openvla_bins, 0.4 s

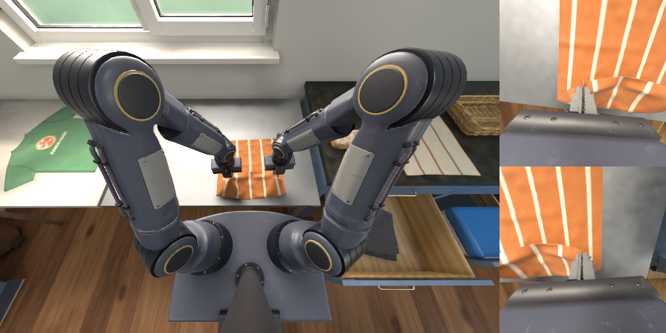R 113 23 729, 0 41 91, 100 -6 3, 2. L -87 35 722, 0 41 91, 100 -6 3, 3. Base. Head 0 62. Camera 1101, 0 -47 -88

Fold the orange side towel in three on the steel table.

129 120 154 133 127 126 2 129 121 153 133 127 126 2 128 128 128 128 128
